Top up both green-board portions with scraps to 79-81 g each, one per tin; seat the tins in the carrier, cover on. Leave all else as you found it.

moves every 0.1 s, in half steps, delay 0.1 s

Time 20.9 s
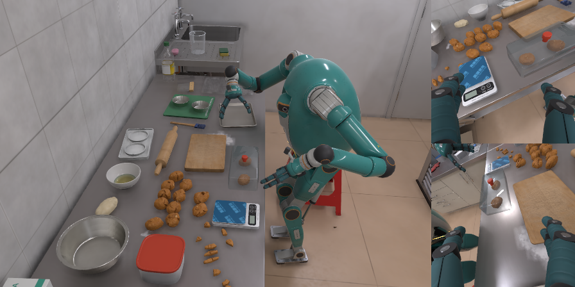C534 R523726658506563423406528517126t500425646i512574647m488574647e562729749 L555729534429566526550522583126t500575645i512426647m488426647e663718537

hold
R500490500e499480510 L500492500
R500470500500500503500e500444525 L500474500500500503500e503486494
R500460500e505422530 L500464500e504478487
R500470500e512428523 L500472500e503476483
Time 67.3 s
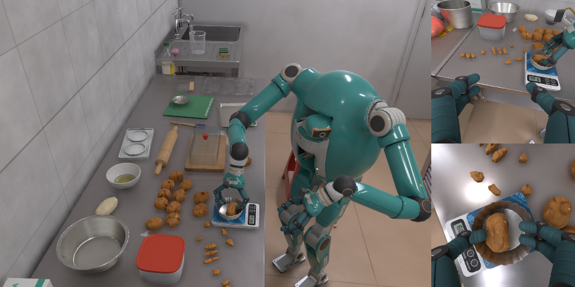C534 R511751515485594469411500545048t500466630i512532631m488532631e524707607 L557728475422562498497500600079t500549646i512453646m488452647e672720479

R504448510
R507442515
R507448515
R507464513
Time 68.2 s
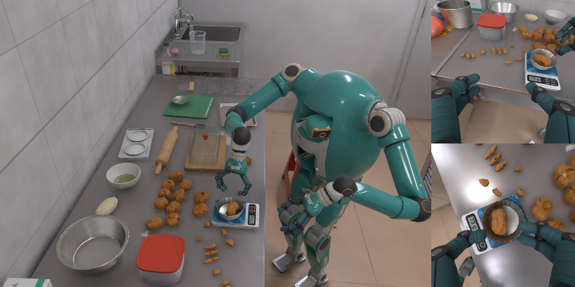C534 R513737519485594469411500545048t500466630i512532631m488532631e521702608 L557728475421562498497500600079t500549646i512453646m488452647e672720479

Lt500504501i500495501m500496501
Lt500513502i500487502m500488502
Lt500520501i500481501m500483501
Lt500519500i500482500m500483500
Lt500516498i500485498m500484498
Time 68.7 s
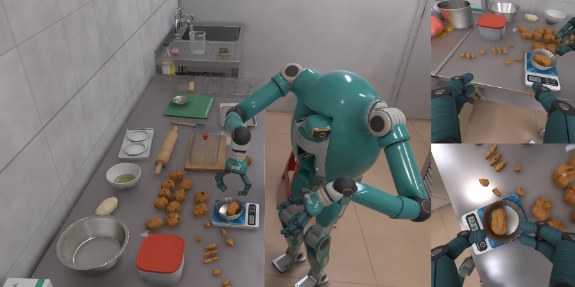C534 R513737519485594469411500545048t500466630i512532631m488532631e521702608 L557728475421562498497500600114t500567647i512435648m488436648e672720479

Lm500490498
Lt500504499
hold
L499500501t500495500i500505500m500504500
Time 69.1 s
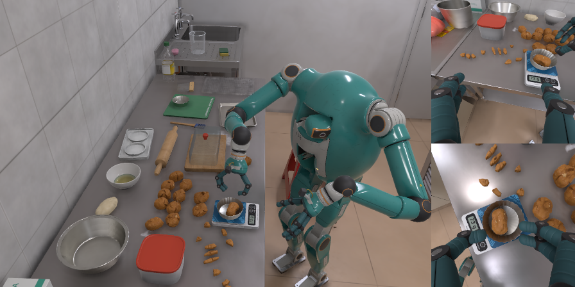C534 R513737519485594469411500545048t500466630i512532631m488532631e521702608 L557728475421562498497500600126t500575646i512426646m488427647e672720479

R499498507494498503500 L494500506500506497500t500488500i500513500m500512500
R499496516487496504500 L489502511499514496500t500488500m500512500
R497496525482494507500 L482502519499522493500t500490500i500511500m500511500
R497494534476492510500 L476504524498526490500t500493500i500511500m500511500
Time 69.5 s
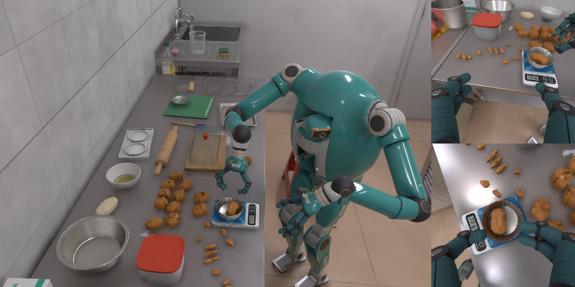C534 R513736522482590461409500542048t500466630i512532631m488532631e520706615 L554728477424564505507500600106t500563646i512440647m488439647e668718477

R496494538472492512500 L473504527498530487500t500494500i500512500m500511500
R496494538470492510500 L472504529497532486500t500494500i500512500m500511500
R496494538470490510500e504528590 L472504529497532489500t500494499i500512497m500511498
R498492540470490513500e508524592 L471504530497532489500t500493499i500512492m500511494
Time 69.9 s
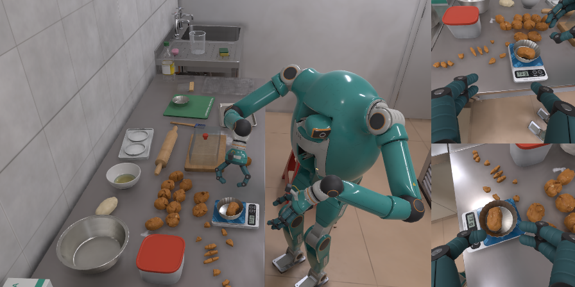C534 R512734530478578441407501536048t500466630i512532631m488532631e520713634 L548729484433571521530500595086t500555646i512453646m488452647e658713473

R496492547472488512500e511520595 L471504530496532487500t500492499i500513487m500512489
R493490555476486507500e512510602 L472504529494532489500t500491499i500512486m500513485
R492486568482482504500 L471504530493532490500t500491496i500511491m500512489
R492480574489480503500 L471502530493530490500t500490493i500510496m500511494
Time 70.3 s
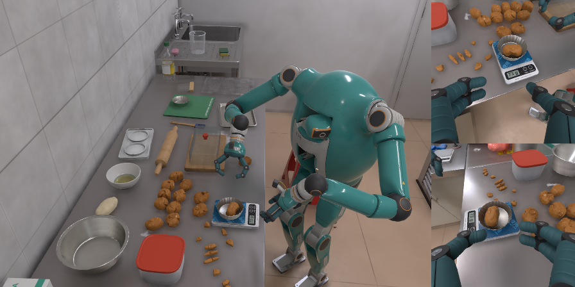C534 R511731541481564426403500525048t500466630i512532631m488532631e522714656 L542730491446578532552501585060t500545644i512469632m488468632e644710471

R493486561493482501500 L472504529496530490500t500490489i500503499m500503498
R495490540494488500500 L475504523494528492500t500488487i500504499m500505499
R499494518 L482504519494520494500t500490491
R500498506500498500500 L487502513496512496500t500492495i500502500m500503500
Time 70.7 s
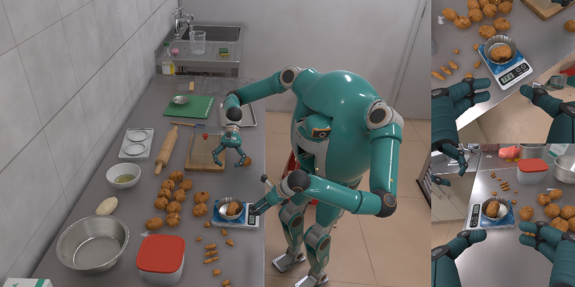C534 R510728551487561422401500516048t500466630i512532631m488532631e523710669 L537731496458582538568500573040t500531631i512475630m488474630e633706472

L493500507500506497500t500494499
Lt500504504i500502500m500502500
L501500499500500500500t500497500i500501500m500501500
hold
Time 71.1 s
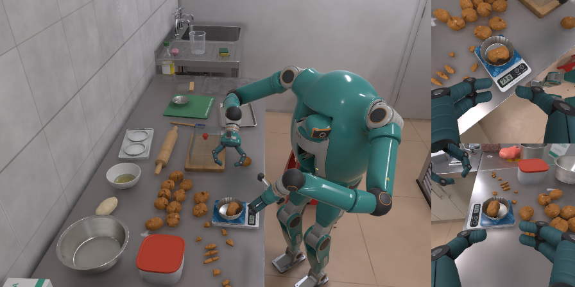C534 R510728551487561422401500516048t500466630i512532631m488532631e523710669 L536731497460583539570500571036t500530632i512476631m488476630e631706472

hold
L500500500
B504498500
B515495499
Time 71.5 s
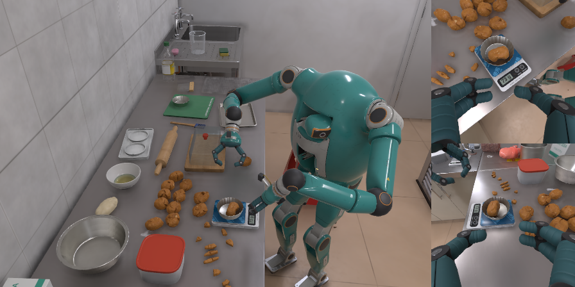C534 R510728551487561422401500516048t500466630i512532631m488532631e523710669 L536731497460583539570500571032t500525630i512476631m488476630e630706472

R496502499 B529490499
B542485498
B549482498
B550482498
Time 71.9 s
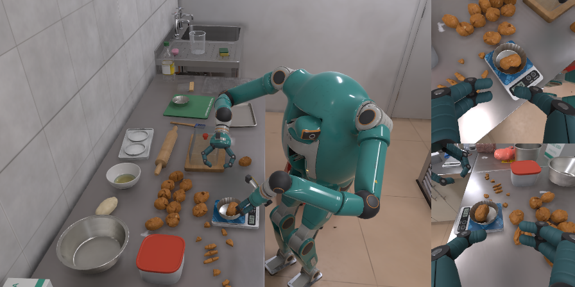C534 R493729547487561422401500517048t500466630i512532631m488532631e506710665 L519732493460583539570500571032t500525630i512476631m488476630e613706468

B544484498
B534488499
B519494499
hold
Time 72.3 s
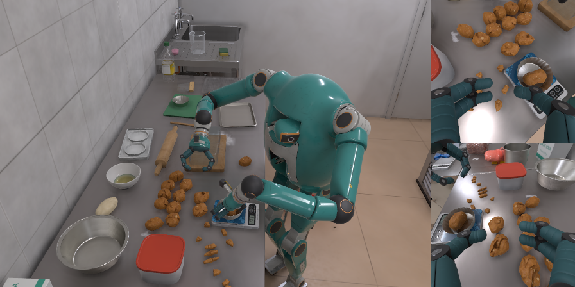C534 R475729544487562422401500517048t500466630i512532631m488532631e491710661 L501732489461583540571499571032t500525630i512476631m488476630e596706464

hold
hold
hold
hold
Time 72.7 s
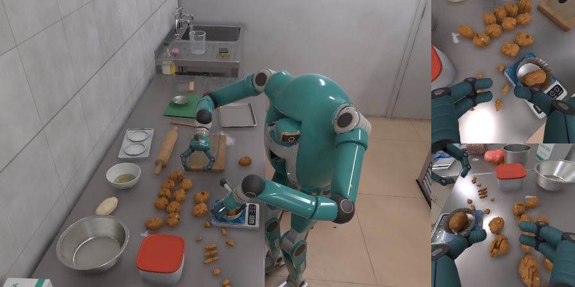C534 R477728544486561422401500517048t500466630i512532631m488532631e491710662 L503731490461583540571500571031t500525630i512476631m488476630e597706464

hold
hold
L515498484497500497500
L527502470493500493500
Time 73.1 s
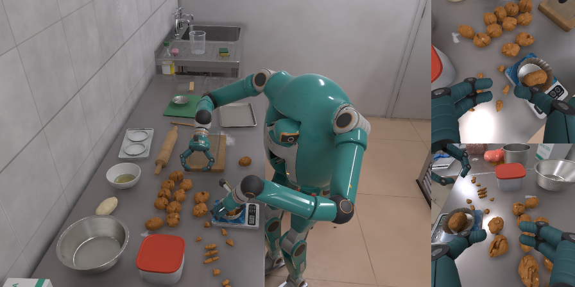C534 R477728544486561422401500517048t500466630i512532631m488532631e491710662 L504731488461584539571500571031t500525630i512476631m488476630e598705463

L528510469487500487500
L522520477481500482500
L511528489477500478500
L503534494476500476500
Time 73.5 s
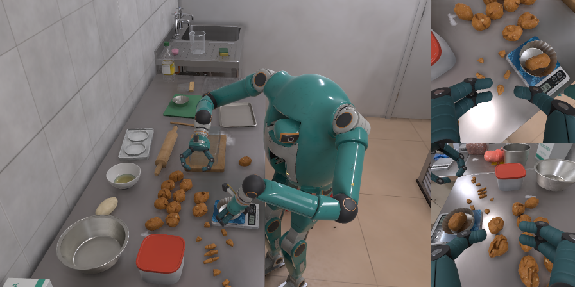C534 R477728544486561422401500517048t500466630i512532631m488532631e491710662 L509735483472592528571500571031t500525630i512476631m488476630e597701462

L501536499474500475500
L503536497474500475500
L503534497476500476500
L501532499477500478500
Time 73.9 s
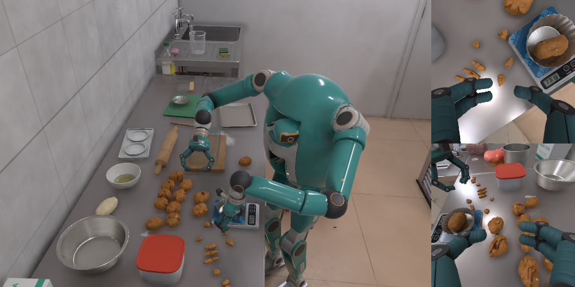C534 R477729544486561422401500517048t500466630i512532631m488532631e491710661 L510744482490599510571500571031t500525630i512476631m488476630e588698464

L500524500483500483500
L499514499489500489500
L501506499494500494500
hold
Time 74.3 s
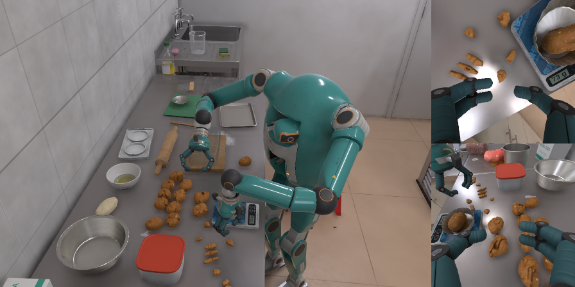C534 R477728544486561422401500517048t500466630i512532631m488532631e491710661 L510747482500600500571500571031t500525630i512476631m488476630e583697466

L500500500
hold
L500504500t500501500i500499500m500499500
L500520497500504500500
L501540496500508500500
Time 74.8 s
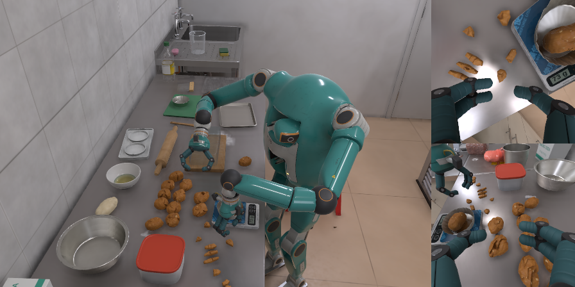C534 R477728544486561422401500517048t500466630i512532631m488532631e491710662 L510748481500600500571500570032t500525630i512476631m488476630e583698467

L501558496500510500500e507528510
L503568494500510500500e507532513
L501556496
L500538497
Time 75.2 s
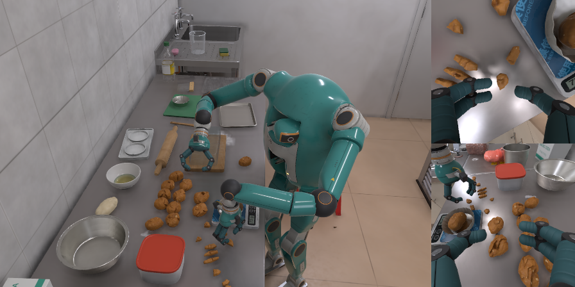C534 R477728544486561422401500517048t500466630i512532631m488532631e491710662 L511761480500600500576500565033t500526630i512476631m488476630e584704469

L500526500
L501522501
hold
hold
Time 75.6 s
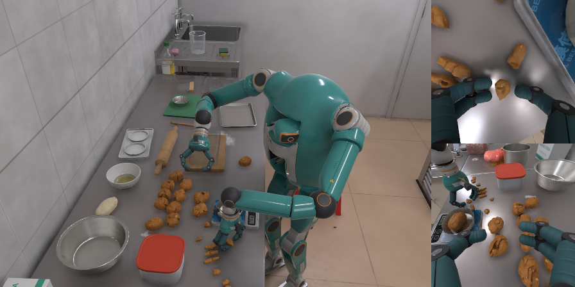C534 R477728544486561422401500517048t500466630i512532631m488532631e491710662 L511766480500600500576500565033t500526629i512476630m488476630e585705470

hold
Li500499501m500499501
hold
L500502500t500497499i500501500m500501500
L500500500t500495498i500503499m500503499
Lt500493498i500505499m500505499
L499498501m500504499
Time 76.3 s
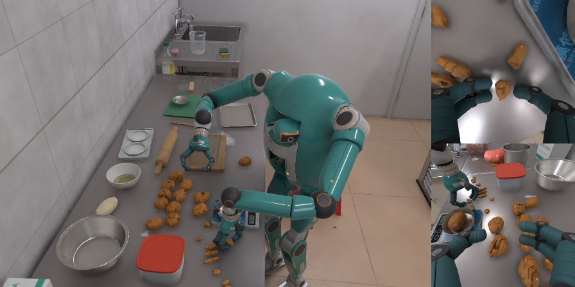C534 R477729544487561422401500517048t500466630i512532631m488532631e491710661 L511766480500600500576500565027t500522628i512478629m488478629e585705469

Lm500503499
L500498500t500498500i500503500m500503500
Lt500498500
Lt500503502i500499501m500498502
Lt500500501i500501501m500500501
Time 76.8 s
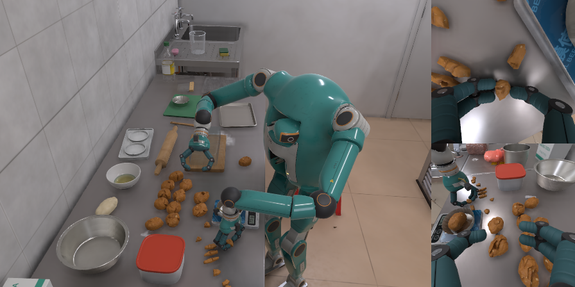C534 R477728544486561422401500517048t500466630i512532631m488532631e491710662 L511765480500600500576500565021t500519629i512481630m488480630e585705469

Lt500498500i500503500m500503500
Lt500495499i500504499m500505499
Lt500498501i500502501m500502501
Lt500500501i500500501m500500501
Lt500498500i500502500m500501500
Lt500495498i500504498m500504498
Li500505498
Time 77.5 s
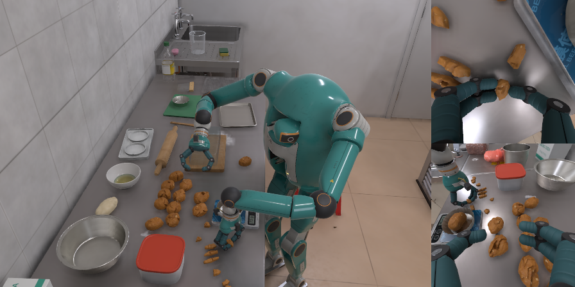C534 R477728544486561422401500517048t500466630i512532631m488532631e491710662 L511765480500600500576500565013t500515628i512485630m488484630e585705469

Lt500496498m500504498
Lt500497499i500503499m500503499
hold
Lt500497500i500503500m500502500
Lm500502500
L500498500
L500490500t500499500m500501500
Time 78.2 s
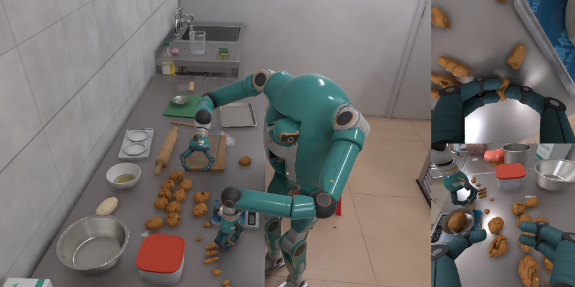C534 R477728544486561422401500517048t500466630i512532631m488532631e491710662 L511765480500600500576500565005t500510628i512489629m488488629e585705469

L500478500i500501500m500501501
L500462500t500500501m500500501
L500450500t500501501i500500501
L500450500
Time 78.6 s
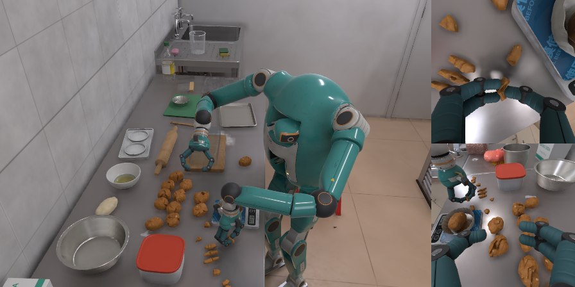C534 R477728544486561422401500517048t500466630i512532631m488532631e491710662 L510758480500600500576500565005t500511629i512489630m488488630e584701468

L500458500
L500476500
hold
hold
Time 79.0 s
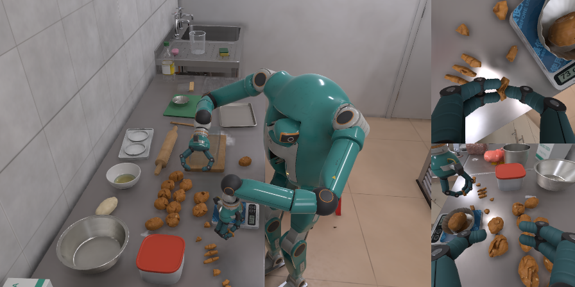C534 R477729544486561422401500517048t500466630i512532631m488532631e491710662 L510752480500600500576500565006t500511629i512489630m488488630e584699467

Lm500500501
R497500503 L500496500
R486500517500506500500 L500480500
R471500536500512500500 L501464501e499492496
R454498556500516500500 L501454507504498504500
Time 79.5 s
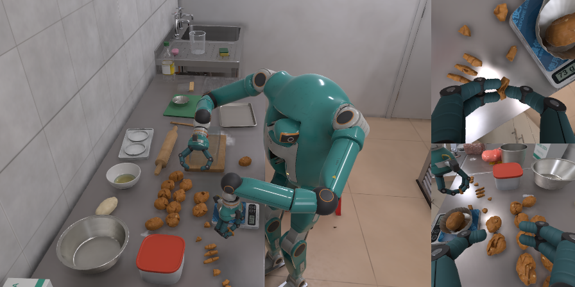C534 R474728548483561423402500521048t500466630i512532631m488532631e492709665 L511748480500600500576500565006t500512629i512489630m488488631e584697466

R440500570500520500500 L502454513509496508500
R436498574500524500500 L502454518514492514500
R440500570500524500500 L503458525520488520500
R454500556500518500500 L503462528521486521500
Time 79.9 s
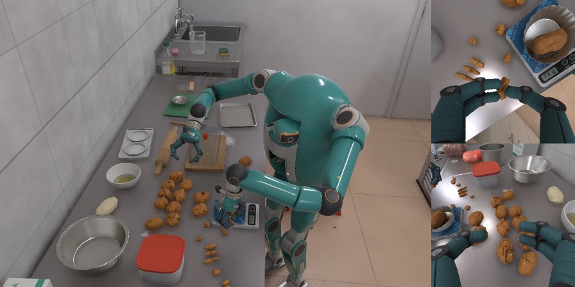C534 R460728564471561427407500537048t500466630i512532631m488532631e497704677 L511738485489599510572501570006t500512629i512489630m488488631e588697463

R469500537500512500500 L502464530521486521500
R483500517 L503474542521484521500
L503484557520484520500
R500500500 L502492572513482513500e509534514
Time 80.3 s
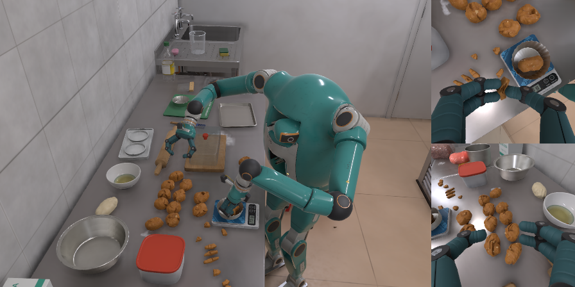C534 R456728569467562428409500542048t500466630i512532631m488532631e498702681 L511731494471593523563500578006t500512629i512489630m488488631e596701462

L501502582504478504500e486532523
L499518583499478499500
L499532575496480493500
L500530554496484493500
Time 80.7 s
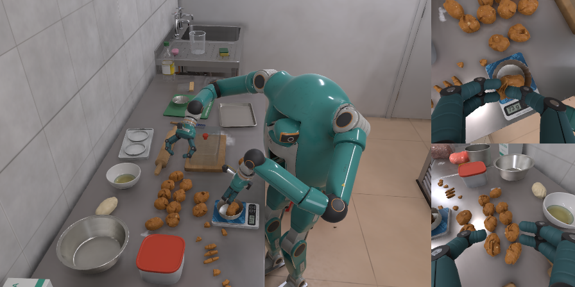C534 R456728569467562428409500542048t500466630i512532631m488532631e499702681 L511735512468593518550500587006t500512629i512489630m488488631e591708468

L500522534499488496500
L500512517
hold
hold
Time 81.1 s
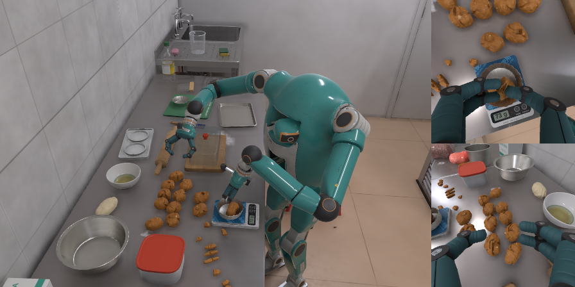C534 R456728569467562428409500542048t500466630i512532631m488532631e499702681 L511738517469594516545500589006t500512629i512489630m488488631e588709470

hold
L504516499
L506532500
L507538501
L506534500
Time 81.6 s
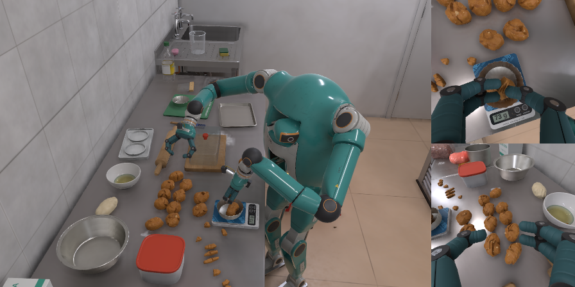C534 R456728569467562428409500542048t500466630i512532631m488532631e499702681 L512742516469594516545500589006t500512629i512489630m488488631e591712471

L503530500
L500524500
L500514500t500503501i500498500m500498500
Lt500507501i500494500m500494500
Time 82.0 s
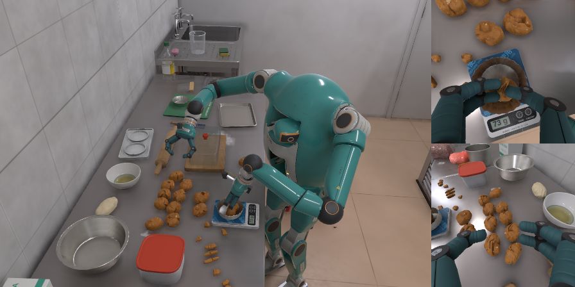C534 R456728569467562428409500542048t500466630i512532631m488532631e499702681 L512748516469594516545500589006t500512629i512489630m488488631e593714471

Lt500509501i500491500m500492500
Lt500508500m500493500
hold
hold
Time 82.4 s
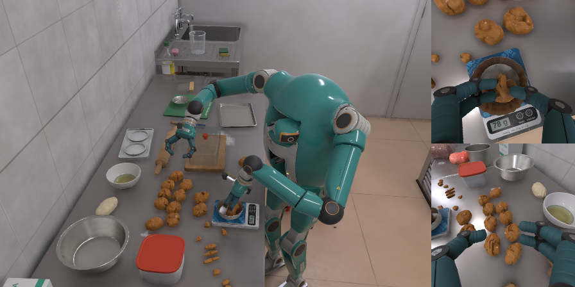C534 R456728569467562428409500542048t500466630i512532631m488532631e499702681 L512748516469594516545500589022t500520630i512481630m488481631e593714471

hold
L500498500
L500482500
L501462499t500503500i500496500m500496500e490490496
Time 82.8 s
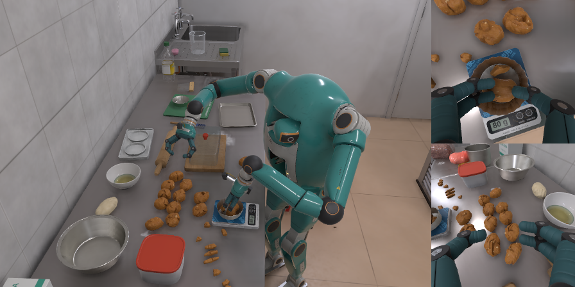C534 R456728569467562428409500542048t500466630i512532631m488532631e499702681 L513748516469594516545500589025t500522629i512480630m488480631e592713471

L510448496t500505500i500494500m500494500e491484492
L514444494e493478487
L514450491e496476487
L513464493e498482490
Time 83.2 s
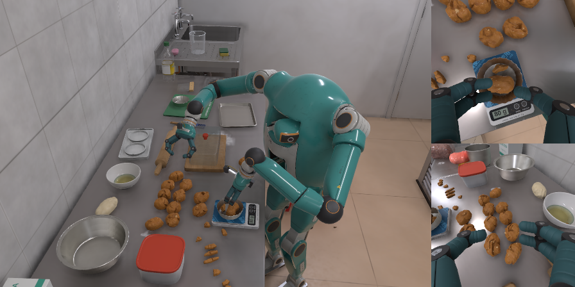C534 R456728569467561428409500542048t500466630i512532631m488532631e498702681 L515737515469594516545500589034t500526629i512475631m488475631e591709468

L507480496e499490496
hold
hold
hold
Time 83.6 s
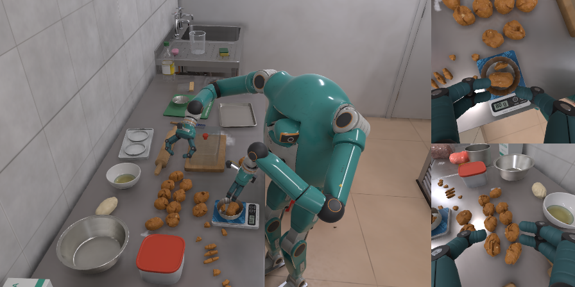C534 R456728569467562428409500542048t500466630i512532631m488532631e498702681 L516733515469594516545500589036t500527629i512474631m488474631e591708468

hold
R513500484500498500500t500499503i500505506m500505506 L501500490501496504500
R528502466501494499500t500495510i500510514m500509514 L501498479504494513500
R546504447503490500500t500480515i500517514m500516514 L504498465506492520500
R562504434503488500500t500474512i500525509m500525510e481526448 L505496455509488525500
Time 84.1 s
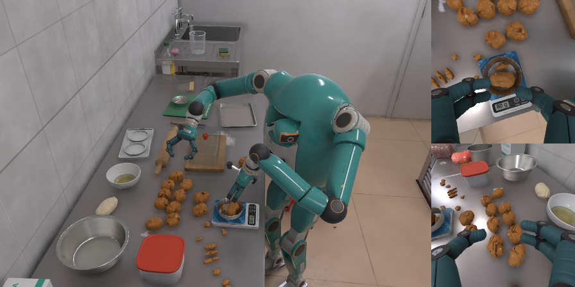C534 R460729564469562428408500539059t500463636i512539640m488539640e496706675 L516733512463591517542501591036t500527629i512474631m488474631e598709466

R570504429503488500500t500471506i500523504m500523504e481528439 L507496450510486527500
R574504430504486499500i500518501m500517501 L505496449510486530500
R576506434507486499500t500489500i500511500m500511500 L505496449510486530500
R577504436511488497500 L507496450510486530500
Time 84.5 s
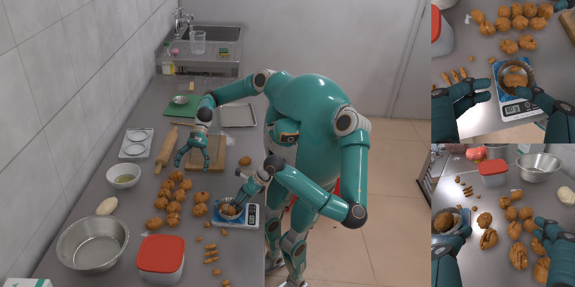C534 R476730548477564427405500530115t500433646i512565647m488564647e492712661 L517732501443580518533502595036t500527629i512474631m488474631e616713465

R574502439521488496500 L508496452510486530500
R573502443531488494500 L509498448510484527500
R576502446534488494500 L512494431506480520500
R579502448532488493500 L515492416503476511500e545502508
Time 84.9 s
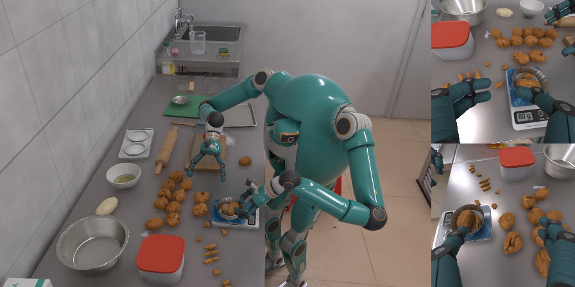C534 R492731535485577438402499521121t500430646i512569647m488569647e487712636 L518730489426566516521500598036t500527629i512474631m488474631e632716467

R577502453531490494500 L518490416500474506500e534500505
R572502458528490494500 L518490422500474503500
R556500468521492496500 L515492439500478503500
R537500480514494497500 L511496460500486503500
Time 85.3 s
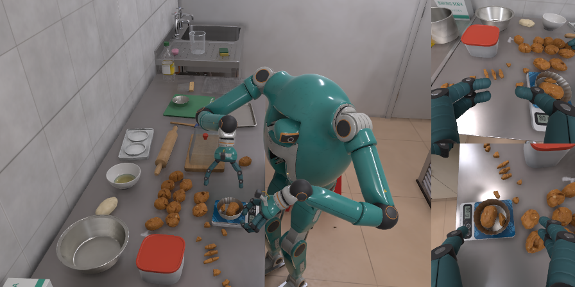C534 R509731525494589455401500513121t500430646i512569647m488569647e487708613 L522728471422562502503500600036t500527629i512474631m488474631e639716468

R518502490507498499500 L504498482
L500498494500498500500
hold
hold
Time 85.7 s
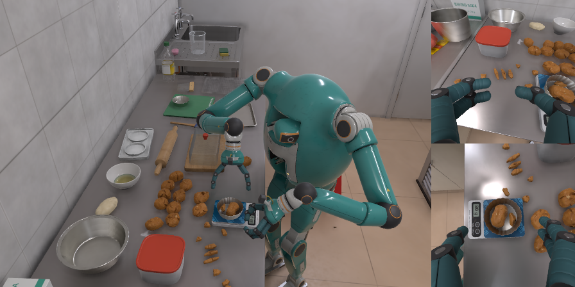C534 R512732523495591460401500512121t500430646i512569647m488569647e487707610 L522727467421561499498500600036t500527629i512474631m488474631e640716468

hold
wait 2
R498516490e501498499
R497534480
R498550473
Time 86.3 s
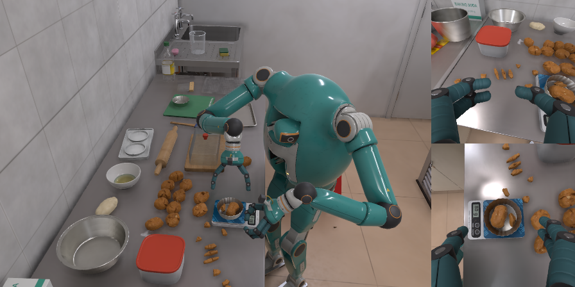C534 R512734522495591459401500512121t500430646i512569647m488569647e488707609 L522727467421561499498500600036t500527629i512474631m488474631e639715468

R498562470
R498562479
R500556489
R499544496
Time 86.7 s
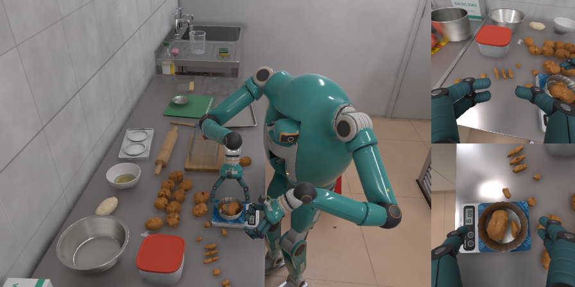C534 R512747517495591460401500512121t500430646i512569647m488569647e492713609 L522727467421562499498500600036t500527629i512474631m488474631e639716468

R499532499
R500516500
R500506500
hold
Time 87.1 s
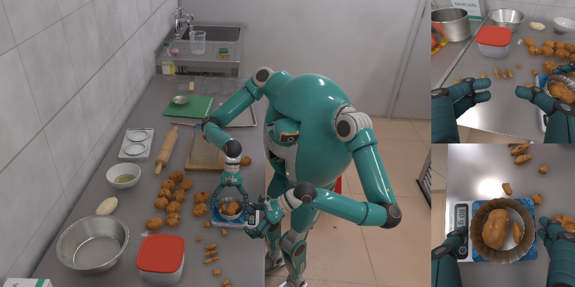C534 R512753516495591459401500512121t500430646i512569647m488569647e493715610 L522727467421561499498500600036t500527629i512474631m488474631e639716468

Rt500506500i500496500m500496500
Rt500513500i500488500m500488500
hold
Rt500509500i500489500m500489500
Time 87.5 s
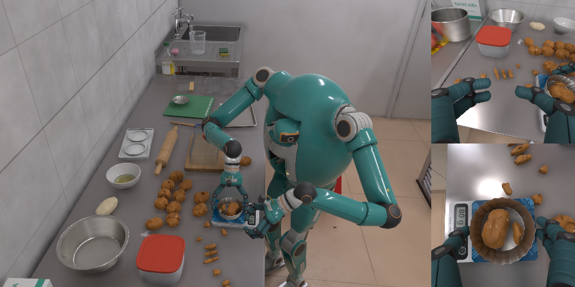C534 R512753516495591459401500512102t500440646i512559647m488559647e493715610 L522727467421561499498500600036t500527629i512474631m488474631e639716468

Rt500499500i500496500m500496500
Rt500491500i500501500m500496500
Rt500496500i500499500m500499500
Rt500505501i500493501m500495501
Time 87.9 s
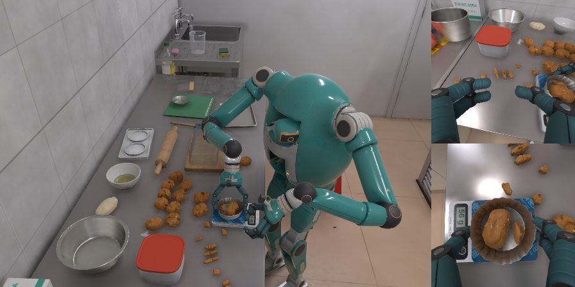C534 R512753516495591459401500512103t500436646i512557647m488555647e493715610 L522727467421561499498500600036t500527629i512474631m488474631e639716468

Rt500513501i500489500m500491500
Rt500513501i500489500m500491500
Rt500512501i500489500m500490500
hold
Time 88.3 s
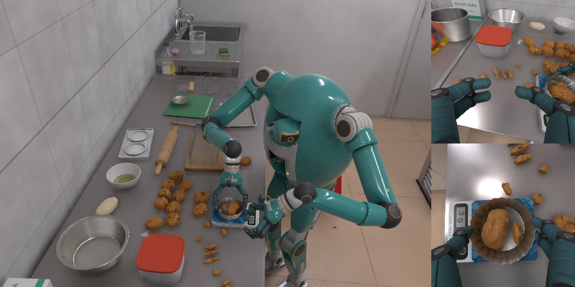C534 R512753517495591459401500512095t500441646i512554646m488552647e493715610 L522727467421561499498500600036t500527629i512474631m488474631e639716468

R500496500i500489501
R500484500
R501468501
R500454506
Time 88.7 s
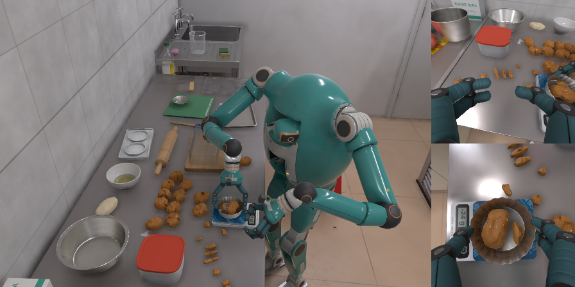C534 R512749517495591459401500512095t500441646i512554647m488552647e492714609 L522727467421561499498500600036t500527629i512474631m488474631e639716468

R502446510e483472494
R502438513
R502436516
R502448513
